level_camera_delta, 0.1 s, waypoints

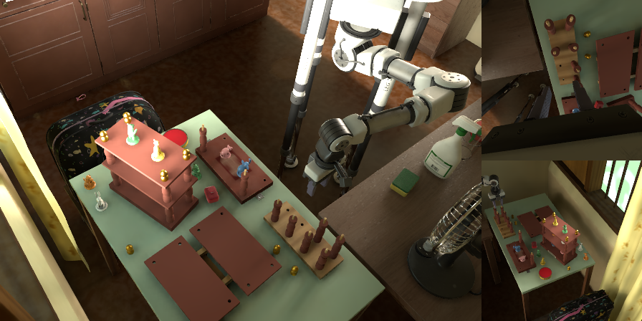R 272 1017 707, -1 100 1, -77 0 -64, 42. Base. Camera 1276, 4 79 61, 100 -5 0

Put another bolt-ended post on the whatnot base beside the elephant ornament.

R530520470500462500500 B500500500
